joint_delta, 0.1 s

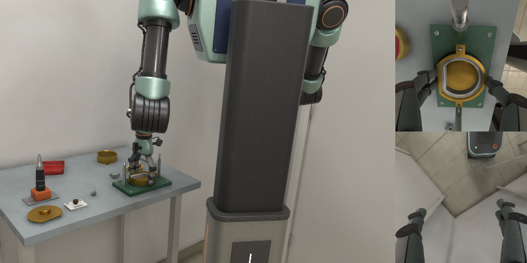R joints 27 13 88 13 -115 -90, 538 -320 1103, 0 0 -100, 0 100 0, 126, tips 0 -75 146, 12 74 147, -12 74 147. L joints -24 4 107 4 -83 33, 281 256 887, 0 0 -100, -85 -53 0, 83, tips 0 52 145, 12 -48 147, -12 -48 147. Torso joints 945. Base. Camera -886 323 1380, 94 -21 -26, -20 -98 8

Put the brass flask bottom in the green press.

L497502519502483502507t500505500i500495500m500495500
